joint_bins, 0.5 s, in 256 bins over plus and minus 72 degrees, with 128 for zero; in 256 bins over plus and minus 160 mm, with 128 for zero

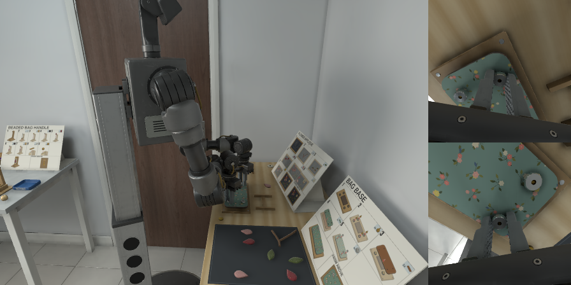R joints 14 1 -68 90 71 -104 153, 340 -24 43, 0 0 -100, 42 -91 0, 22. L joints 17 -8 -5 75 -60 -97 -88, 471 103 44, 0 0 -100, 42 -91 0, 18. Torso joints 923. Base. Camera -65 -976 714, 31 89 -34, 94 -34 -2

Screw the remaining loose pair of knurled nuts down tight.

125 129 133 131 115 130 103 62 126 129 125 131 143 127 148 76 128 128 128 128
